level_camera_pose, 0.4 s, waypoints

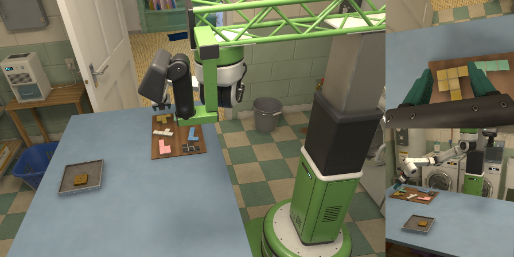R -222 767 1274, -10 78 62, 99 0 16, 64. Base. Camera 1693, -4 59 81, 100 7 0
R444692569490578562599500516064 B500500500

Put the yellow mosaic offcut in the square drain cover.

R442697567489578562598500517064
